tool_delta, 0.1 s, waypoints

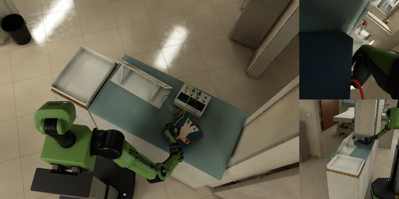R 224 1611 511, 50 4 86, -87 1 50, 5, tips 17 32 106, 18 62 108, 7 43 74, -10 40 66. Base. Camera 2526, 3 92 39, 100 -3 0

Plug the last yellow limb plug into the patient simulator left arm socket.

R497500502499516501501t500500500i500500500m500500499r500500500 B500500500
